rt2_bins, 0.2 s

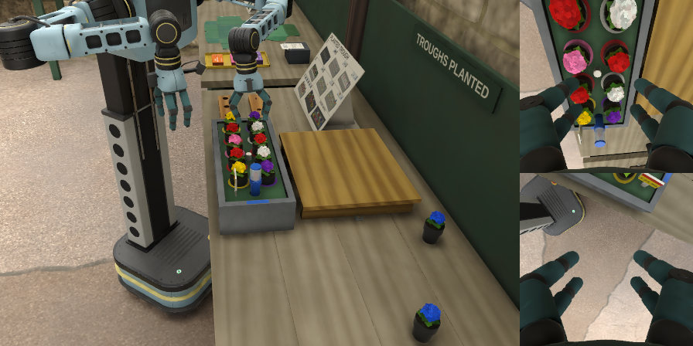R 362 -299 327, 0 0 -100, 87 -48 0, 62, tips 18 -39 131, 19 39 131, -19 39 131, -19 -39 131. L 435 -46 237, 14 -4 -99, 78 62 9, 62, tips 18 39 131, 19 -39 131, -19 -39 131, -19 39 131. Base. Camera 1039 -1033 862, -41 70 -59, 86 51 2

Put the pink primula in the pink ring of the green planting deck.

0 128 128 128 128 128 128 114 128 128 128 128 128 128 128 128 128 128 128 128 145 135 133 128 128 128 113 128 128 128 128 128 128 128 128 128 128 128 128 128 128 128
